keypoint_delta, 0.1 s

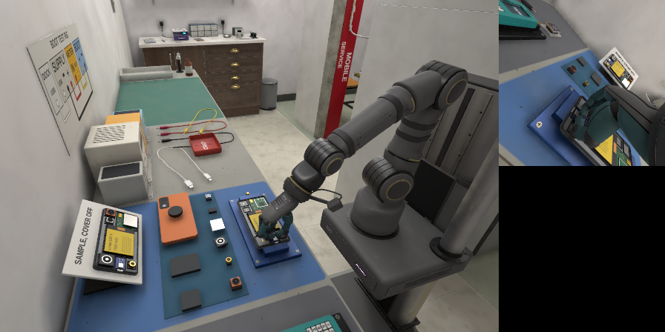R 59 480 442, -1 100 -1, -94 -2 -34, 0, tips 15 29 89, 17 44 86, 5 37 58. Base. Camera 503, 1 54 84, 100 -1 0

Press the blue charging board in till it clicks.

R491487500514500507493501499t499491502i497515505m500500502 B500500500
